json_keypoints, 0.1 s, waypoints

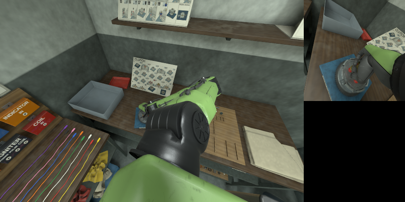R 300 -406 94, 2 -1 -100, 86 -51 2, 0, tips 18 36 106, 20 56 108, 7 45 63, -10 42 56. Base. Head -66 52. Camera 80 -68 767, 25 -56 -79, -91 -41 0
{"arm": {"points": [297.3, -405.4, 214.3, 291.2, -401.3, 94.1, 308.4, -411.5, 94.6], "thumb": [17.7, 35.7, 105.7], "index": [20.0, 55.9, 108.5], "middle": [6.6, 44.7, 63.1], "ring": [-10.2, 42.4, 55.7]}, "base": [0.0, 0.0, 0.000], "head": [-1.153, 0.909]}

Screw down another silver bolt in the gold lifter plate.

{"arm": {"points": [295.6, -405.2, 214.2, 291.5, -400.0, 93.9, 305.5, -414.2, 94.5], "thumb": [18.9, 41.9, 102.6], "index": [20.6, 48.0, 103.8], "middle": [6.6, 44.8, 63.0], "ring": [-10.2, 42.4, 55.6]}, "head": [-1.146, 0.909]}
